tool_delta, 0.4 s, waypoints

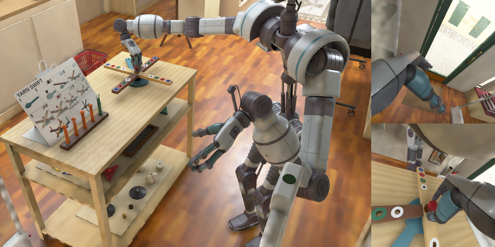R -286 1074 1981, 2 100 -4, 53 -5 -84, 24, tips 21 27 153, 22 90 155, 9 54 93. L 41 800 912, -82 57 12, 8 -10 99, 119, tips 21 14 152, 30 -130 154, 6 -130 154. Base. Camera 1182, 1 61 80, 100 -1 0

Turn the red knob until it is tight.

R500500500500500500492t500505500i501494500m500500500 L500500500t500500500i500500500m500500500 B500500500
